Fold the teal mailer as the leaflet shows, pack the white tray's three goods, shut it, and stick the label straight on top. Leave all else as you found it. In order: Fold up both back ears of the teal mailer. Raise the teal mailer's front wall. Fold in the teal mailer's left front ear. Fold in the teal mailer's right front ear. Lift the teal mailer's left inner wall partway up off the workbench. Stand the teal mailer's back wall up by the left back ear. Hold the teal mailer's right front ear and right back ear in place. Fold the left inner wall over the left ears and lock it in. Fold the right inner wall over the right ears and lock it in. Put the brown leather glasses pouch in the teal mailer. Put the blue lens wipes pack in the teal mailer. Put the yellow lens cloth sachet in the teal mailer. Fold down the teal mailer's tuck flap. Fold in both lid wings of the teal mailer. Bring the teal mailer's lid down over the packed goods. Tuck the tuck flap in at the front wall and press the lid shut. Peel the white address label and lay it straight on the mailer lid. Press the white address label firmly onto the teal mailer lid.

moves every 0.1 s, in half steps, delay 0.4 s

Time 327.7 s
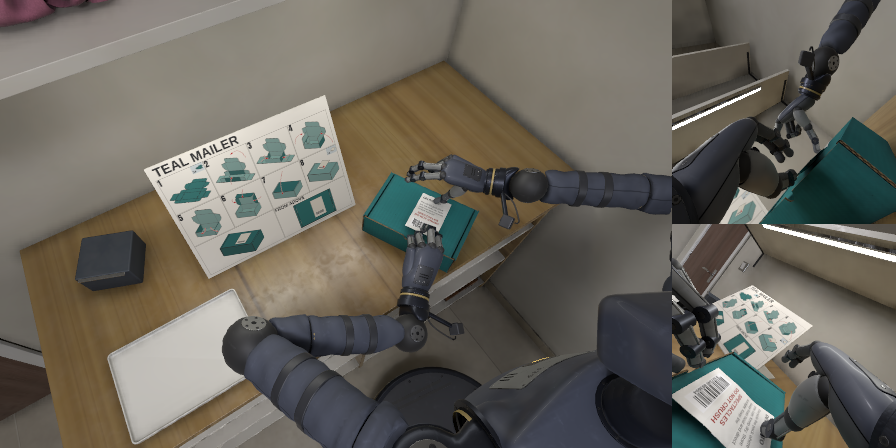C560 R552687379439577521427436524087t515496624i524598625m506598625r491540566l479539559e677656348 L549692347506544590470586460016t515469624i524438625m506438625r490460566l479461560e464664283

R496512492 L507528512500500500500e508532492
R489510481t503488497 L507508512e506518496
R482510469t506487497
R478512461
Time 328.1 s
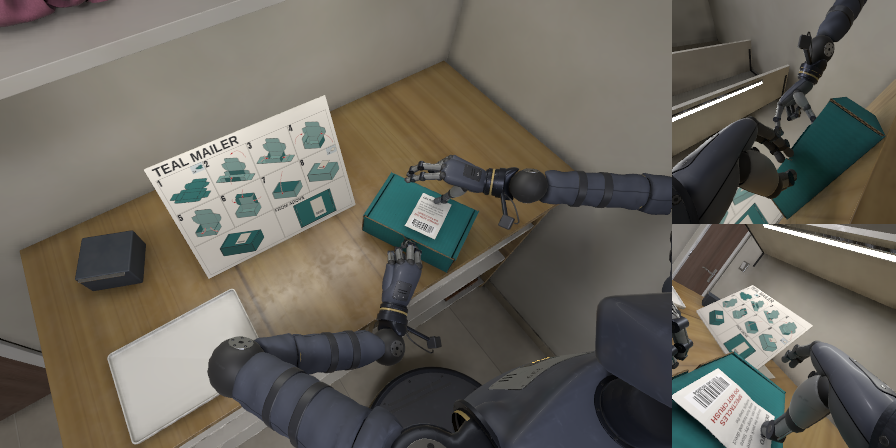C560 R552688379440577521427436524087t514496624i524598625m506598625r491540566l479539559e677656348 L540703344505544590470587460016t515469624i524438625m506438625r490460566l479461560e459666275

R476514459
R476514459
R474514459
R474514461
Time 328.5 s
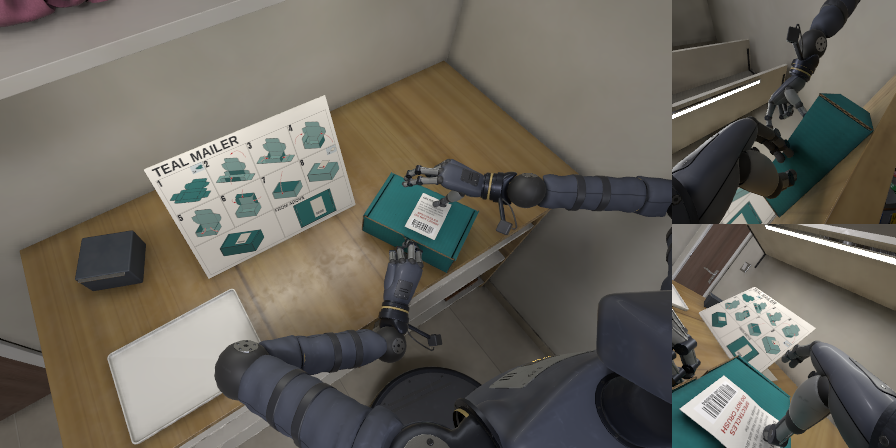C560 R550687374440577521427436524090t510493622i524598625m506598625r491540566l479539559e676658348 L541705345505543590470587460016t515469624i524438625m506438625r490460566l479461560e460670274

R478514465t508492498 Li500498500
R480514465t507492498
R482514471 Li500497501
R485514477e488522497 Li501497501
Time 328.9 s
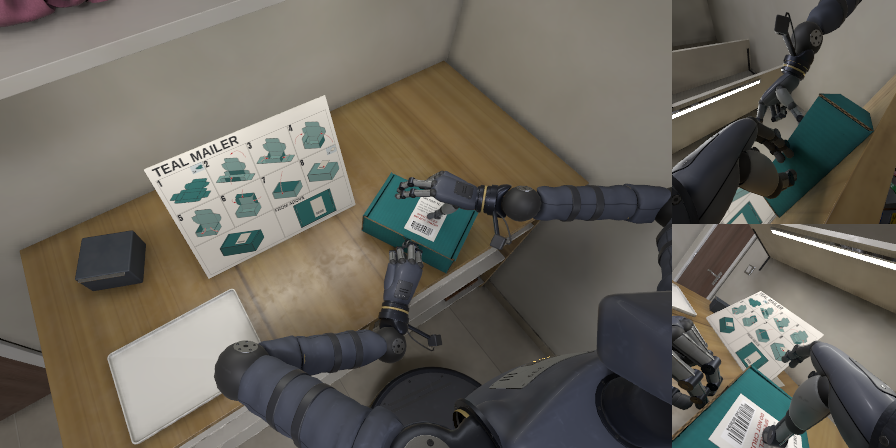C560 R545687366440577521427436524092t510492622i524598625m506598625r491540566l479539559e673663349 L541705345505543590470587460015t515469624i523439625m506438625r490460566l479461560e460670274

hold
R496512494
Rt507493498
Li501496501
